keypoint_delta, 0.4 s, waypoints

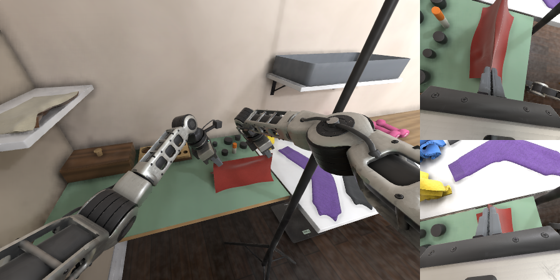R 235 413 506, 56 82 14, 24 0 -97, 2. L 33 413 456, 53 84 13, 24 0 -97, 2. Base. Head 0 34. Camera 516, 0 56 83, 100 0 0

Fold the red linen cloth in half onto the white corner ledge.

R501464499501499496498499505 L500464500499500504501500495 B500500500 E501500
